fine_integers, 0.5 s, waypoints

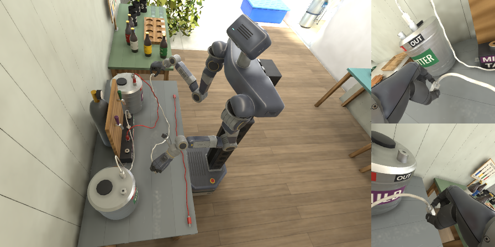R 445 -471 943, 24 -3 -97, 81 -54 21, 6, tips 17 32 124, 17 61 126, 7 45 63, -10 43 56, -22 42 51. L 452 269 854, 25 7 -97, -77 -60 -24, 6, tips 16 -33 124, 16 -63 125, 7 -45 63, -10 -43 56, -22 -41 51. Base. Camera 458 699 1913, -17 -57 -80, -98 12 13
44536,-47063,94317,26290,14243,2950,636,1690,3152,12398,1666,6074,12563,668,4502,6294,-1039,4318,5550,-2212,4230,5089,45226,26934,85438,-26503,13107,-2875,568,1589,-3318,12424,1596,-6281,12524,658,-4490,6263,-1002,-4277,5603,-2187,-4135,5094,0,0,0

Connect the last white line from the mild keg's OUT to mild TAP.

50795,-43371,102331,28979,9999,9626,0,1763,4850,11804,1830,4373,11928,668,4506,6288,-1015,4268,5566,-2174,4224,5087,52789,19165,87994,-29010,8469,-9561,0,1675,-4967,11873,1842,-4610,12013,656,-4441,6298,-1013,-4303,5586,-2152,-4136,5093,3,2,1
